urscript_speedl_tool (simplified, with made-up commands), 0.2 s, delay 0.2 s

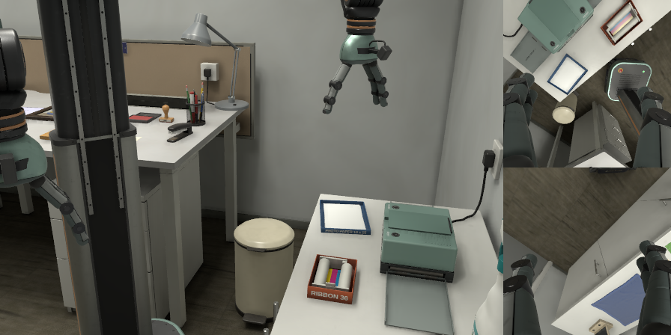R -297 319 563, 0 100 0, 87 0 50, 126, tips 0 -75 146, 12 74 147, -12 74 147. L 226 252 1065, 0 100 0, -87 0 -50, 126, tips 0 75 145, 12 -74 147, -12 -74 147. Camera 607, 0 35 94, 100 0 0

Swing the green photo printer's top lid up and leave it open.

right: speedl(in_tool([-0.001, 0.003, 0.047, 0.00, 0.00, 0.00]), a=5)
right: rq_move(0)
right: set_thumb([0.000, 0.000, 0.000])
right: set_index([0.000, 0.000, 0.000])
right: set_middle([0.000, 0.000, 0.000])
left: speedl(in_tool([-0.001, 0.001, 0.051, 0.00, 0.00, 0.00]), a=5)
left: rq_move(0)
left: set_thumb([0.000, 0.000, 0.000])
left: set_index([0.000, 0.000, 0.000])
left: set_middle([0.000, 0.000, 0.000])
